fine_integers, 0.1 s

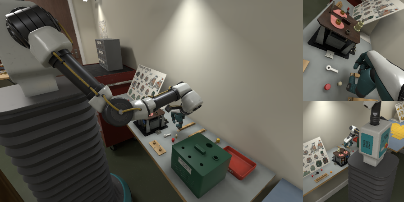R 472 -344 864, 0 1 -100, 43 90 1, 10, tips 18 29 106, 18 65 108, 6 43 74, -10 40 66, -22 39 59. Base. Camera -36 -743 1333, 58 69 -44, 76 -65 -3
47223,-34413,86425,-6881,-30622,-101,1044,1768,2892,10628,1784,6547,10816,626,4325,7427,-1004,4028,6580,-2164,3932,5932,0,0,0

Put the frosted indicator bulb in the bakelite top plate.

46046,-36075,84028,-6907,-30639,-59,1044,1762,2902,10627,1785,6545,10811,626,4330,7443,-1007,4036,6594,-2138,3942,5926,-2,2,0
